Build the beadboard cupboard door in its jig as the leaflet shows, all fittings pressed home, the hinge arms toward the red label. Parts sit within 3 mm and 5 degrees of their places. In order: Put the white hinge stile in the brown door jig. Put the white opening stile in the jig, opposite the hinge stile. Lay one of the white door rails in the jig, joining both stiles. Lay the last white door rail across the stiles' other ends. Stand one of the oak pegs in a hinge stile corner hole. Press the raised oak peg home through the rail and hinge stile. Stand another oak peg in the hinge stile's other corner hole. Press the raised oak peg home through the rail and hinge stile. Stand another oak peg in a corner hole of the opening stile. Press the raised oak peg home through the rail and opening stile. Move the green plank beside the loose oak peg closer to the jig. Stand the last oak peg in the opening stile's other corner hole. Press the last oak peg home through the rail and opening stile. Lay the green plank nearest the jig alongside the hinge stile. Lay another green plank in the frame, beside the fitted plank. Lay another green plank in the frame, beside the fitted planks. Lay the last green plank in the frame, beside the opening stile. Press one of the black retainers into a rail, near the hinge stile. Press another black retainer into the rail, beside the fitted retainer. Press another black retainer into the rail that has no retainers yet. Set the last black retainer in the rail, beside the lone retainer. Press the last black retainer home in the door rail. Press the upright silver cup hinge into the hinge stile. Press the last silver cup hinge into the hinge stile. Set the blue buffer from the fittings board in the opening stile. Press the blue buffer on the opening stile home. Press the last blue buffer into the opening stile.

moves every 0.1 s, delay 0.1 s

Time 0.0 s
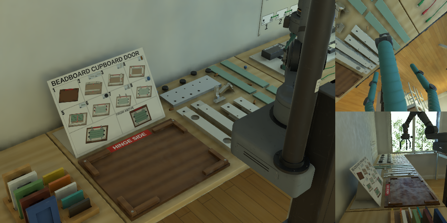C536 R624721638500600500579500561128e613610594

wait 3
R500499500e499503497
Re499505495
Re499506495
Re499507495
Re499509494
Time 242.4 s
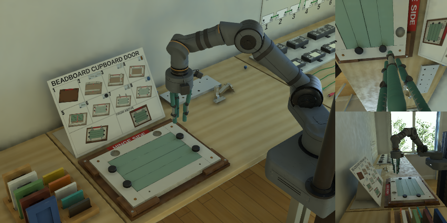C536 R515759609500600499403500524029e569669595

R527498545501502500500
R526498545500503500500e520501522
R527499545500503499500e518504522
R528499546500503499500
R527499545500503500500
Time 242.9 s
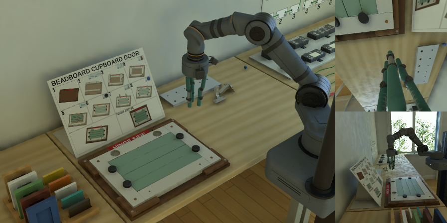C536 R529758631500600499404500528029e580669607

R526500545501503500500
R526500545501503500500
R527500545500503500500
R527500545500503500500
R524502541501504500500
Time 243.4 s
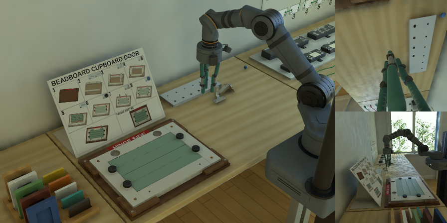C536 R544758655500600498406500534029e587671619

R520506535501504500500
R511511521
R504515507
R500510501
hold
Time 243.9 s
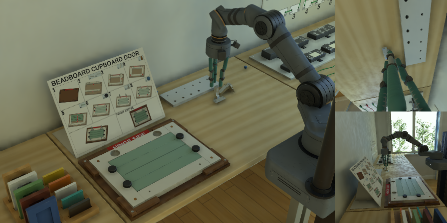C536 R551763667499600499407500537029e589676625

hold
R500500499
R500501499
R500506499
R500512499500499501500
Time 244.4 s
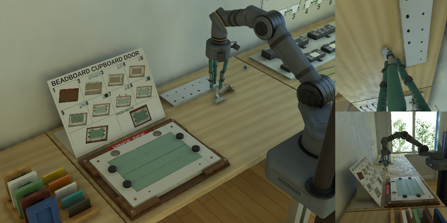C536 R551763667499600499407500537029e589676625

R500514499
R501512500500500500500
R500507500
hold
hold
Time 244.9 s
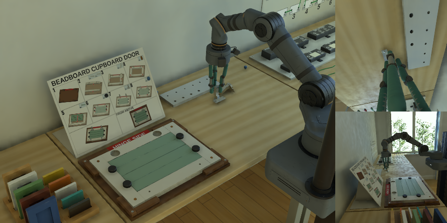C536 R551769667499600499407499537029e589677626

R500500500500500500481
hold
hold
hold
hold
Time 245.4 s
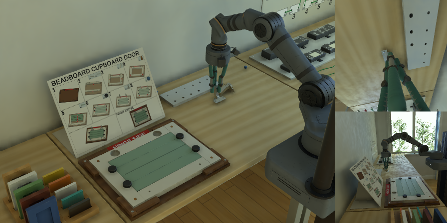C536 R551769667499600499407499537019e589677626

hold
hold
hold
R500490499
R498481497
R489481489
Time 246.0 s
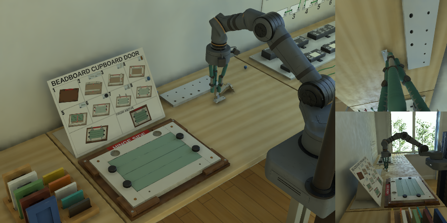C536 R551765667499600499407499537018e589675625

R480487478e492496487
R472491469500500499500
R468492465
R465493463
R465494463
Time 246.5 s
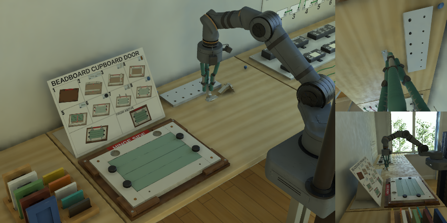C536 R538760653500600500407500537018e581673616

R466494463
R466494463
R465495463
R465495463
R466496463
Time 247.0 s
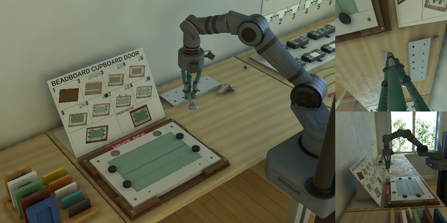C536 R518757633500600499407500537018e568673605

R466496463500501500500
R465496463e473510481
R465497463
R466498463
R466498464
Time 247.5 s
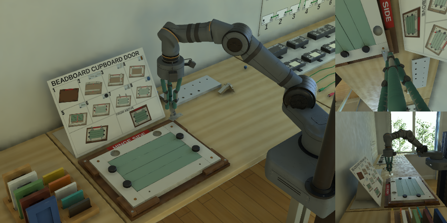C536 R499755613500600499407501538018e553677594

R469501467
R474505473
R485510484
R495514495
R500509500
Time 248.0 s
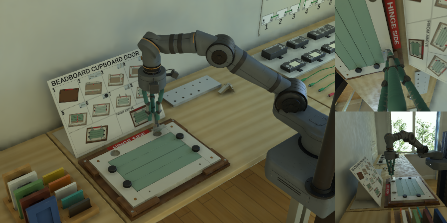C536 R486758599501600500407501538018e543682587

hold
hold
R500500500
hold
R500501500
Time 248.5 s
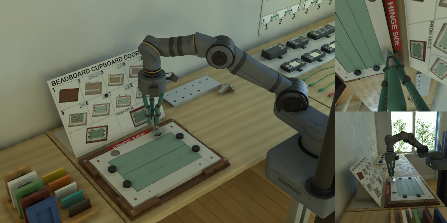C536 R486759599500600499407500538018e543682587

R500503500501500500500
R500504500
R500505500
R500506501
R500506501
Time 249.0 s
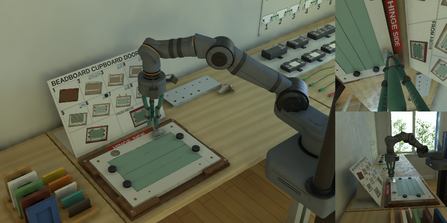C536 R486762599500600500407500538018e543683587

R500504500
hold
hold
hold
R500504500
R500509500
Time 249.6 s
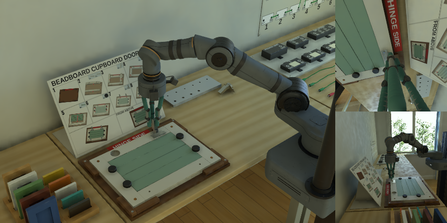C536 R486763599500600500407500538018e543684588

R500513500499500499500
R500517500
R500517500
hold
hold
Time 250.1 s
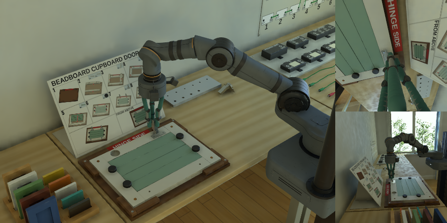C536 R486764599500600500407500538018e542684588

R500510500
R500505500
R500500500
R500496500
R500495500
R500495500
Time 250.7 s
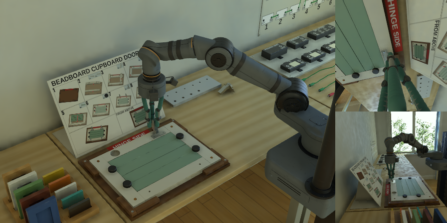C536 R486763599501600500407501538018e543684588

hold
hold
hold
R500501501
R500504501500500500511e501506502
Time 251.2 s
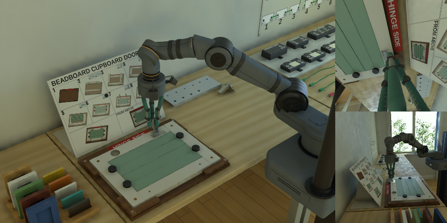C536 R486763599501600499407501538018e543684588

hold
R501501500500500500500
hold
R500499499
R500490501
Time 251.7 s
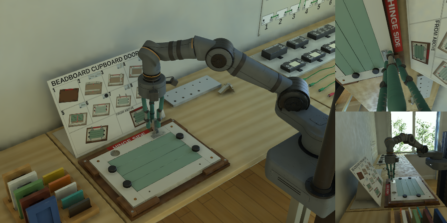C536 R486764599501600499407501538029e543685588

R500481502501501499503
R505477505502503498500
R510479510504506496500
R517483520507509493500
R522487526508512492500
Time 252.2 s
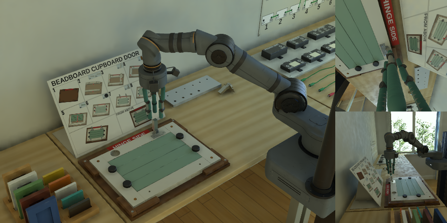C536 R491752606508599507412504548032e543680587

R526492530509513491500
R530496533510513491500
R531499535511513492500
R533502537511513493500
R534506539511513493500e508504513
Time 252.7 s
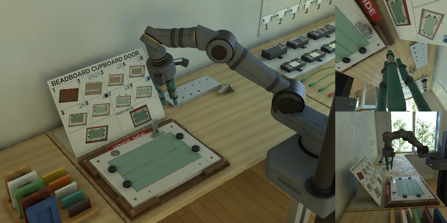C536 R506751622523595519426505567032e545678591

R535508540512512493500
R535510539512512493500
R535510539513512494500
R534512540513511495500
R534513539513510495500
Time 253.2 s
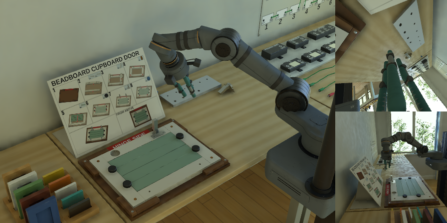C536 R526756644540586533443496582032e550680598

R534514539513510495500
R532514537514510496500e507516516
R531514536515510496500
R530513535515509497500
R528512532515509497500
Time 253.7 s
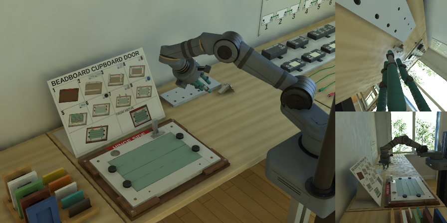C536 R544764664554571544458477588032e553689607

R526511529515509497500
R523511526514508497500
R521512524513506498500
R517512517508503499500
R512511511503501500500
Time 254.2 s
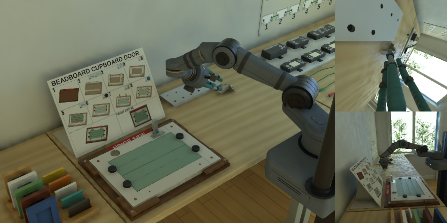C536 R557771677564557552468458585032e553698614

R505507505501500500500
hold
hold
hold
R504504503499500499500
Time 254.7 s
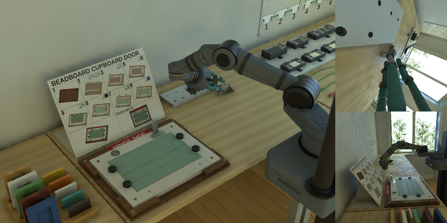C536 R558772678564557552468458585032e554699614

R508509505498500499500
R508511506
R507509505
R504505503
hold
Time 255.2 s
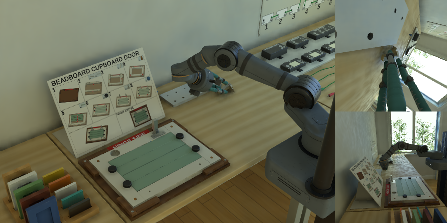C536 R562776681565557551468460586032e555702617

hold
R500500500500500500480
R500500500
hold
hold
hold
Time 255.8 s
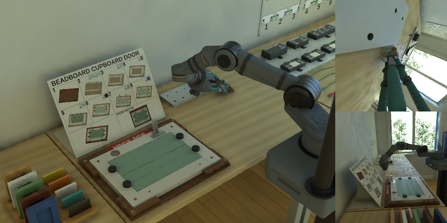C536 R561776681564557551468460586022e555702617

hold
hold
hold
R500489499
R500480498498500500500
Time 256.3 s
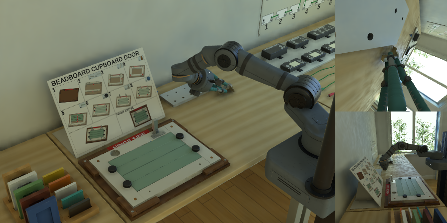C536 R561775681564557551468460586021e556700617

R499481493492500503500
R499486487486501504500
R499489485484501505500
R498492484483501505500
R497493483483501505500e510488504
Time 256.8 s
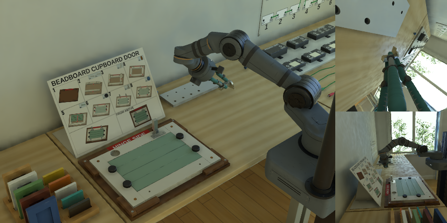C536 R561767674559573535471479593021e560689617

R496494482483500506500e511491505
R497494481483500507500
R498494480483500507500
R497495479483500507500
R496495478484499507500
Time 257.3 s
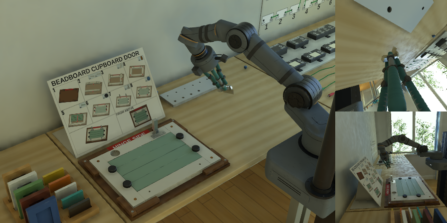C536 R558763662547588507471508595021e566683620

R496496478484499508500
R496496477484500509500
R496497477484500509500
R496497477485499509500
R496498477485499510500
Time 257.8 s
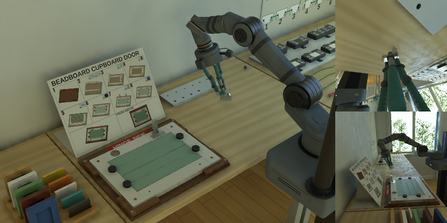C536 R555762651533593484467527590021e572680623

R496498477485499510500
R496498477485499510500
R495499477485499511500
R496500477486499512500
R496500477486499512500
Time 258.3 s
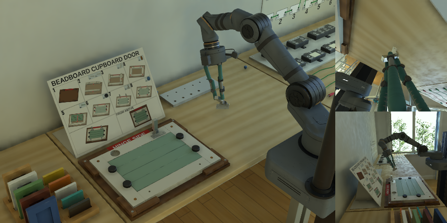C536 R553761638514590459457542580021e579678626

R496500478486499512500
R495501478486500512500
R496502479487500513500
R496503480488500513500
R496503481488500513500
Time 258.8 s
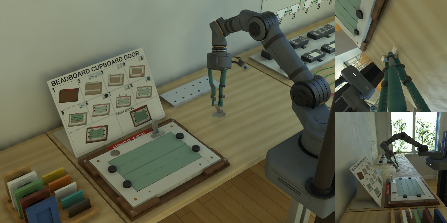C536 R550762627493579439445548568021e587678629

R496503482488500514500
R497504483488501514500
R497505484488501514500
R497506485489501514500
R497508487490501513500
